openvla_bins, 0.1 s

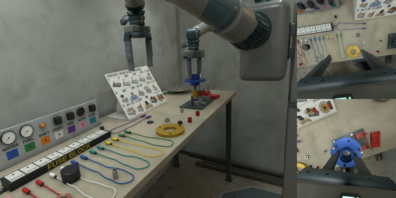R 292 -140 1313, 9 97 24, 90 -18 41, 59. L -31 -145 910, 9 97 24, 56 -25 79, 128. Base. Camera 394, -9 -97 -24

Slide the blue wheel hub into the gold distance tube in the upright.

129 135 130 128 128 128 96 128 128 128 128 128 128 255 128 128 128
